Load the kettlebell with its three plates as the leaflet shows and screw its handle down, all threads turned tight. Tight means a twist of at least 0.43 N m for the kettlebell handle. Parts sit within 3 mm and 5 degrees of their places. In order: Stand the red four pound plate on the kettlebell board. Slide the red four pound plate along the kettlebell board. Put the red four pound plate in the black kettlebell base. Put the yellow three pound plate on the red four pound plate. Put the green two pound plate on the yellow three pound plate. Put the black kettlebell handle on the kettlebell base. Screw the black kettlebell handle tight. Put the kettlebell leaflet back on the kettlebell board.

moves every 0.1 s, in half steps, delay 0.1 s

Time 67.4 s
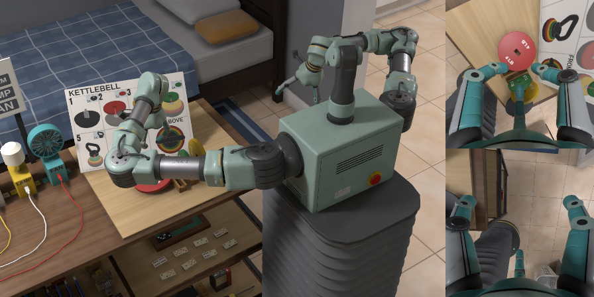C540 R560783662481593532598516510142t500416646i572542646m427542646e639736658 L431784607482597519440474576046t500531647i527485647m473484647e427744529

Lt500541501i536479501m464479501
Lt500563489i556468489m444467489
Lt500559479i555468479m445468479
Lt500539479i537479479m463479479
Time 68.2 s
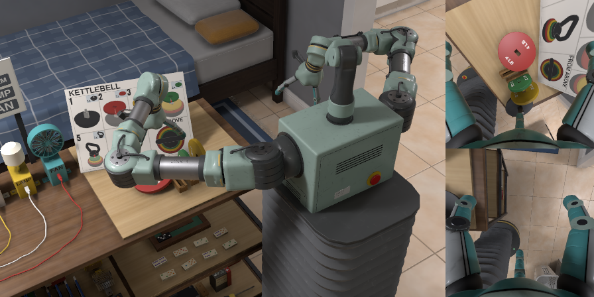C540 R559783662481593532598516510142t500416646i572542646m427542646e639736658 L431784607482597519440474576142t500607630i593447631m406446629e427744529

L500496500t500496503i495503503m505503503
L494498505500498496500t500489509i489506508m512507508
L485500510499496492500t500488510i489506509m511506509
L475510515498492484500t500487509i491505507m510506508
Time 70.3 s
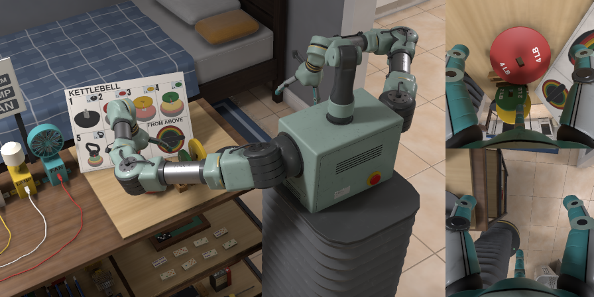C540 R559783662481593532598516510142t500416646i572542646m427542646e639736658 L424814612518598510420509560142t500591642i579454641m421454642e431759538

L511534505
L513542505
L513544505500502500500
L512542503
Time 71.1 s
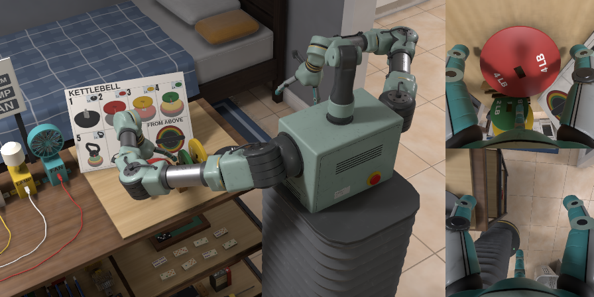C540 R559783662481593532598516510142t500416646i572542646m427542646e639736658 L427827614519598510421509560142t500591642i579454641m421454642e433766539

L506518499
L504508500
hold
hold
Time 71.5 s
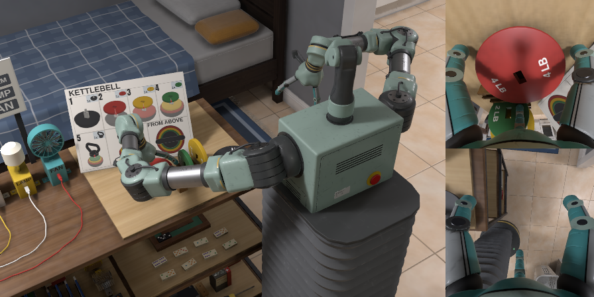C540 R559783662481593532598516510142t500416646i572542646m427542646e639736658 L427830614519598510421509560142t500591642i579454641m421454642e434768540

hold
L502500498t500493504i495503504m506503504
hold
L504502500i494504504m506503504
Lt500497502i493504503m505503503
Lt500498501i493504502m501501501
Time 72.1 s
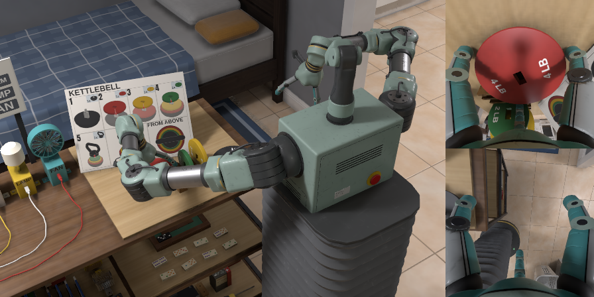C540 R559783662481593532598516510142t500416646i572542646m427542646e639736658 L427831614519598510421509560142t500585645i575457645m426457645e434768540

L502498498t500502499i498501501m503502501
Lt500489503i483510506m519512506
Lt500475505i465520507m538522507
Lt500464506i450529504m550529504
hold
Lm549529504
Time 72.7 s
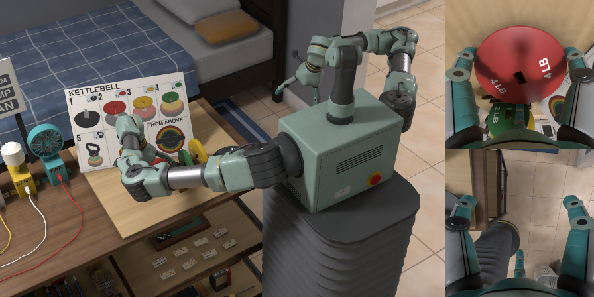C540 R559783662481593532598516510142t500416646i572542646m427542646e639736658 L428831614519598510421509561142t500583646i571460646m429459646e434768540

Lt500466505
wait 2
L502492498
L502486498
L502474498
L500458498
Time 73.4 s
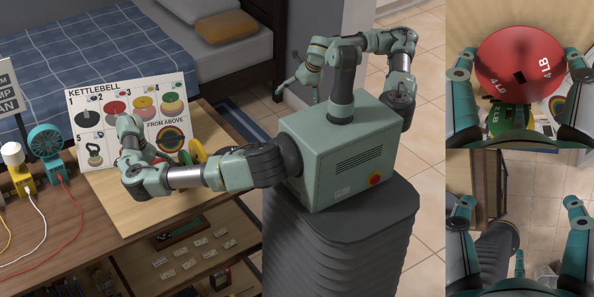C540 R559784662481593532598516510142t500416646i572542646m427542646e639736658 L428831614519598510421509561142t500582646i570460647m430459646e434768540

L500438498500506504500
L502418500501514506500t500464505m546527503
L500416500499526512500t500481501i452523501m546523500
L504422504495532513500t500482497i466518483m532517483
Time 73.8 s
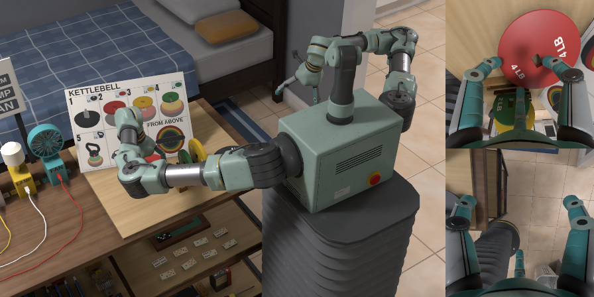C540 R559783662481593532598516510142t500416646i572542646m427542646e639736658 L427823614517598510422508562077t500552651i540479652m462480652e433764539

L502420504494538517500t500467487i469517475m531517475
L504438500495530513500t500521496i493503499m507503499
L504462498t500525499i508495508m492495508
Lt500519502
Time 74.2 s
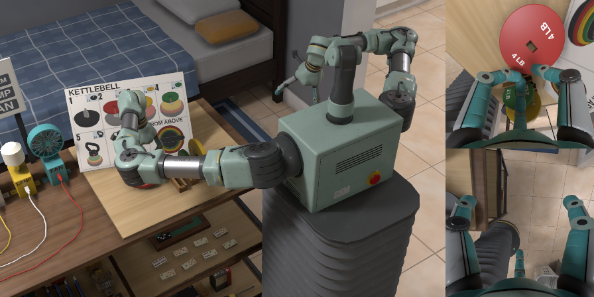C540 R559784662481593532598516510142t500416646i572542646m427542646e639736658 L427810615510599504436503577024t500542647i508496641m492497640e431755542

Lt500500499i501499503m499499503
Lt500498500
Lt500502500
Lt500498500i496502500m504502500
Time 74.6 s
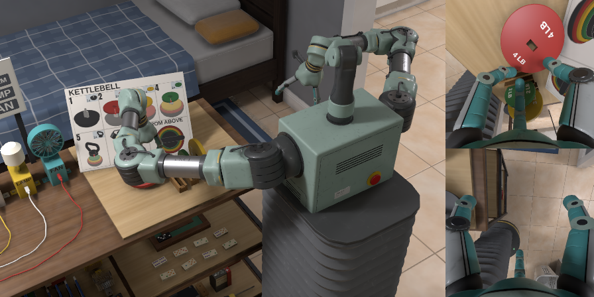C540 R559783662481593532598516510142t500416646i572542646m427542646e639736658 L427809614510599504437503578038t500552647i512493647m488493646e431754542

Lt500495500i496502500m504502500
Li496502500m504502500
Lt500495500i496503500m504502500
Lt500495500i496503500m504502500
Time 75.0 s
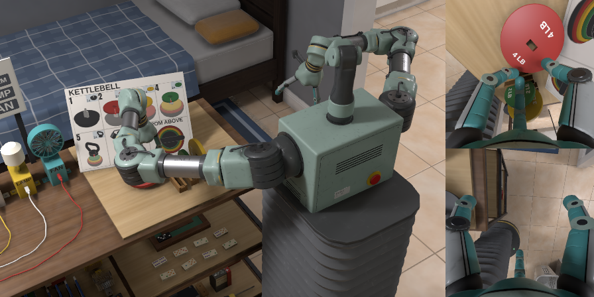C540 R559783662481593532598516510142t500416646i572542646m427542646e639736658 L428809614510599504437503578029t500548647i508495647m492495647e431754542

Lt500495500i496503500m504502500
Lt500495500m504502500
Lt500495500
Lt500495500
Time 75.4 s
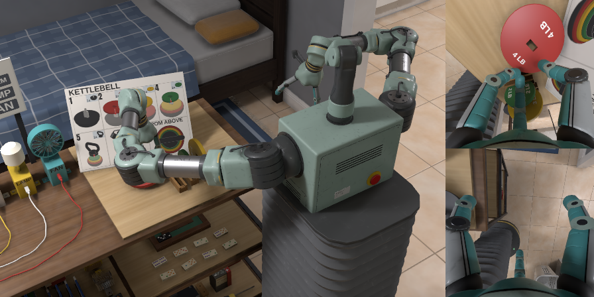C540 R559783662481593532598516510142t500416646i572542646m427542646e639736658 L427809614510599504437503578022t500543647i507497648m493497648e431754542

Lt500495500
L502496498t500495500
Lt500495500
Lt500495500
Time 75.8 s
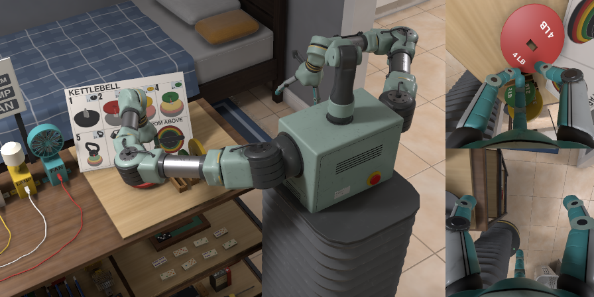C540 R559783662481593532598516510142t500416646i572542646m427542646e639736658 L428809614510599504437503578018t500537647i507498648m494497648e431754542

Lt500495500
Lt500495500
Lt500495500
Lt500494500
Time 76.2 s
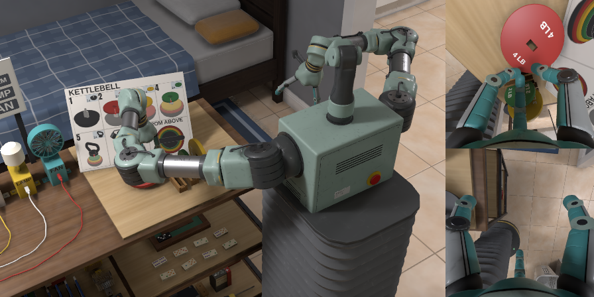C540 R559783662481593532598516510142t500416646i572542646m427542646e639736658 L427809614510599504437503578013t500530647i507498648m494497648e431754542

Lt500494500
Lt500494500
Lt500494500
Lt500494500
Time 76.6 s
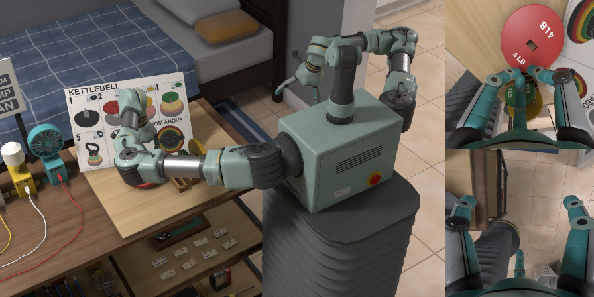C540 R559783662481593532598516510142t500416646i572542646m427542646e639736658 L427809614510599504437503578008t500522647i507498648m494497648e431754542

Lt500494500
Lt500494500
Lt500494500
L502496498500502500500t500501500i508494499m492494499
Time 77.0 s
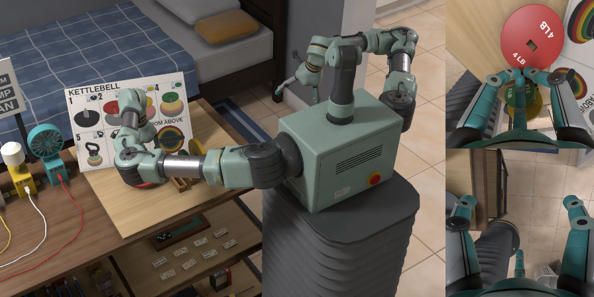C540 R559783662481593532598516510142t500416646i572542646m427542646e639736658 L427809614510599504437503578003t500515647i507498648m494497648e431754542

L498494498500506500500t500511500i515490499m484490499
L494490501502512500500t500520500i521486499m478486499
L488482501504522502500t500525500i524485500m475485500
L482476504504530502500t500527500i525485500m475485500
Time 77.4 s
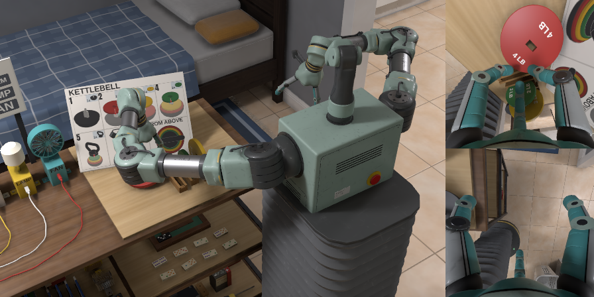C540 R559783662481593532598516510142t500416646i572542646m427542646e639736658 L427809614510599504440503580037t500528647i522487647m478487647e431754542

L476470505504538502500t500527500i525485500m475486500
L474468505504544500500t500527499i525486499m475486499
L474468505506548499500t500526499i525486499m475486499
L476468505506548501500t500525499i525486498m475486498
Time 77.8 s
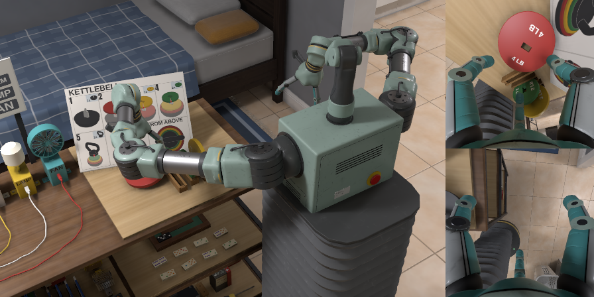C540 R559783662481593532598516510142t500416646i572542646m427542646e639736658 L423804615511599504459501591106t500562647i552470647m448470647e431750543

L480474504506548501500t500521496i522487495m478487495
L486480501506548501500t500514496
L492488501506548501500t500508496
L498492498506548501500t500506498m498499498
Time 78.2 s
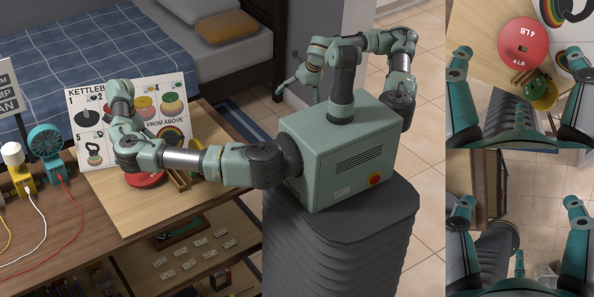C540 R559783662481593532598516510142t500416646i572542646m427542646e639736658 L420801616512599504482498598142t500586644i576456644m424456644e431746545

L500496498506548501500t500503499
L502496498508548501500t500500499
L502498498508548499500t500498500
L502498498508548499500t500499500
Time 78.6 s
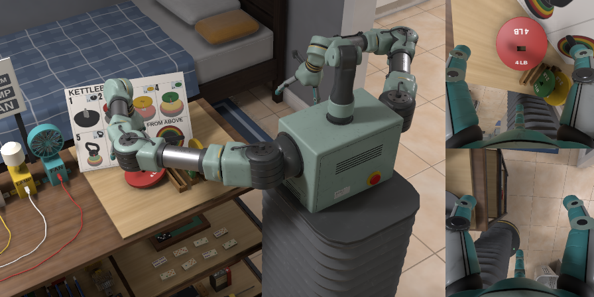C540 R559783662481593532598516510142t500416646i572542646m427542646e639736658 L419800616512599505510494599142t500591642i578455642m423455642e431745545

L502498498506548501500
L502496498506548501500
L502496498506548501500
L502498500506546501500
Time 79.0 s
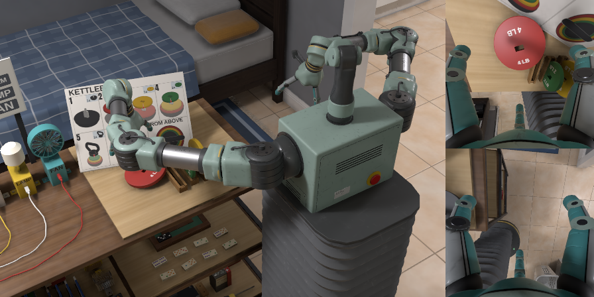C540 R559783662481593532598516510142t500416646i572542646m427542646e639736658 L419801616514599505540490591142t500590642i578455642m422455642e431744545

L502502500506544501500
L502508502506538499500
L500516502504532500500
L500522504504526500500
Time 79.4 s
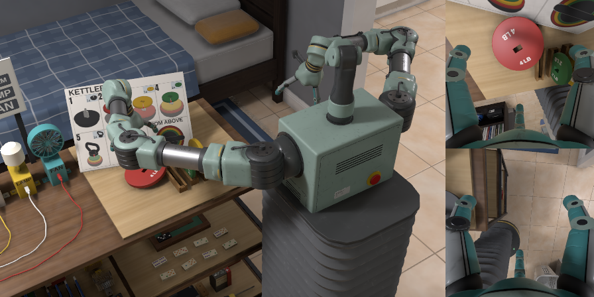C540 R559783662481593532598516510142t500416646i572542646m427542646e639736658 L419801617515599505561487578142t500590642i578455642m422455642e431743546

L499530508504520502500
L499532508504516502500
L497536510502512500500
L497534508502512500500
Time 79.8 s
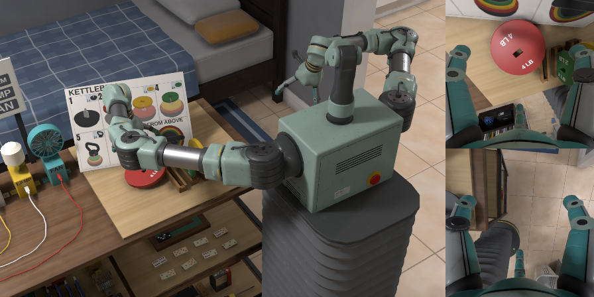C540 R559783662481593532598516510142t500416646i572542646m427542646e639736658 L418807618515599505570486570142t500590642i578455642m422455642e431745547

L499532508502510500500
L501526506502510502500
L500520504
L500512502500506500500
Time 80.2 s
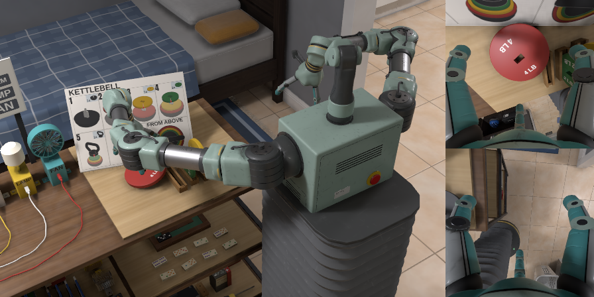C540 R559783662481593532598516510142t500416646i572542646m427542646e639736658 L418812620515599505573485566142t500590642i578455642m422455642e433748550

hold
hold
hold
L504502498
L506510499
